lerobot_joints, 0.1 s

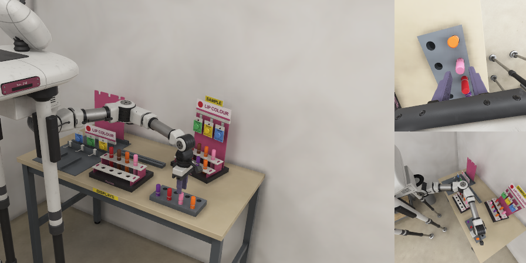R joints 19 90 96 86 90 84 -16, 506 -506 97, 0 1 -100, -100 0 0, 36. Torso joints 670. Base. Camera -721 -1113 948, 84 38 -39, 44 -89 8
{"j1.pos": 19.4, "j2.pos": 89.7, "j3.pos": 96.3, "j4.pos": 86.1, "j5.pos": 90.0, "j6.pos": 84.0, "j7.pos": -15.5, "grip.pos": 32, "t1.pos": 670.0, "forward.pos": 0.0, "left.pos": 0.0, "turn_left.pos": 0.0}

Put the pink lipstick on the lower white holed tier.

{"j1.pos": 19.2, "j2.pos": 88.9, "j3.pos": 96.9, "j4.pos": 86.3, "j5.pos": 90.9, "j6.pos": 82.9, "j7.pos": -15.6, "grip.pos": 32, "t1.pos": 669.9, "forward.pos": 0.1, "left.pos": 0.0, "turn_left.pos": 0.0}
